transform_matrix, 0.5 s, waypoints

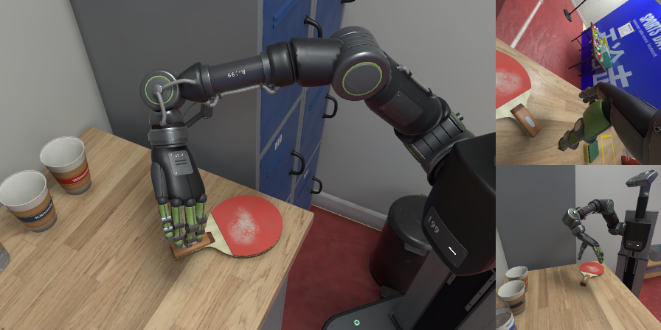R 563 -151 153, 31 7 -95, -21 98 0, 83, tips 16 -2 114, 25 100 110, 7 102 114, -11 102 110, -29 97 91. Camera 585 296 758, -20 -64 -74, -95 31 -1
matrix: -0.926 -0.212 0.313 0.563 -0.201 0.977 0.067 -0.151 -0.320 -0.001 -0.947 0.153; gripper: 0.083; thumb: 0.016 -0.002 0.114; index: 0.025 0.100 0.110; middle: 0.007 0.102 0.114; ring: -0.011 0.102 0.110; little: -0.029 0.097 0.091

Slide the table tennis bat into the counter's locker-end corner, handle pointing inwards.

done
